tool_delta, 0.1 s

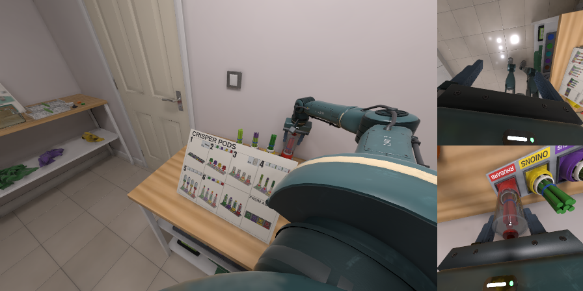R 379 422 627, 10 98 18, -89 1 45, 58. L -469 185 92, 0 100 0, 75 0 66, 110. Base. Head -41 36. Camera 570, 0 58 81, 100 0 0

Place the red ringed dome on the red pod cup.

R500500500500500500510 L500500500 B500500500 E499500
